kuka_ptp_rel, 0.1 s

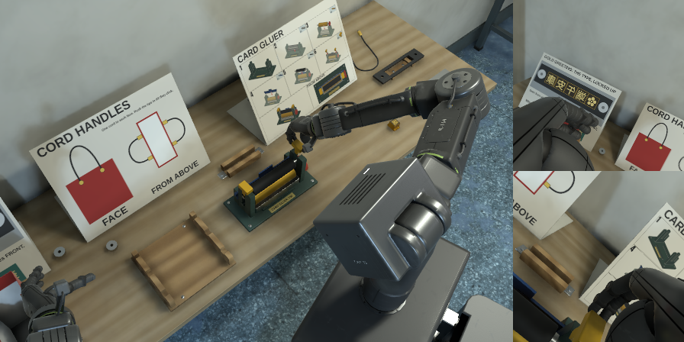R joints 14 91 -47 112 35 -37 72, 427 -459 159, 1 0 -100, 95 -31 1, 30, tips 12 17 104, 20 60 106, 5 60 105, -9 35 47, -18 35 43. L joints 51 68 -33 121 71 -60 93, 529 212 449, 24 -79 -57, -91 -39 16, 81, tips 13 10 103, 18 -89 104, 3 -89 105, -11 -90 102, -24 -88 86. Torso joints 840. Base. Camera 51 346 1303, 31 -48 -82, -84 -54 0

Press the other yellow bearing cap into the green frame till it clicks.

R: GRIP(15.5)
